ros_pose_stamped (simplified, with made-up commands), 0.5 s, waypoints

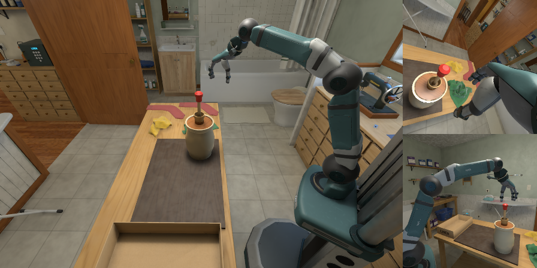R 633 -74 466, -1 0 -100, 99 -16 -1, 76, tips 15 1 124, 21 92 125, 4 92 125. Camera 248 675 799, 43 -65 -62, -84 -54 -1
pose: {position: {x: 0.6326, y: -0.0741, z: 0.4665}, orientation: {x: -0.761, y: -0.649, z: 0.004, w: 0.006}}
gripper: {position: 0.0763}
thumb: {thumb_x: 0.0150, thumb_y: 0.0010, thumb_z: 0.1241}
index: {index_x: 0.0213, index_y: 0.0923, index_z: 0.1252}
middle: {middle_x: 0.0042, middle_y: 0.0924, middle_z: 0.1253}

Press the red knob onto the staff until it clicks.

pose: {position: {x: 0.6314, y: -0.0779, z: 0.4664}, orientation: {x: -0.761, y: -0.648, z: 0.007, w: 0.007}}
gripper: {position: 0.0765}
thumb: {thumb_x: 0.0151, thumb_y: 0.0011, thumb_z: 0.1241}
index: {index_x: 0.0213, index_y: 0.0927, index_z: 0.1253}
middle: {middle_x: 0.0041, middle_y: 0.0922, middle_z: 0.1253}
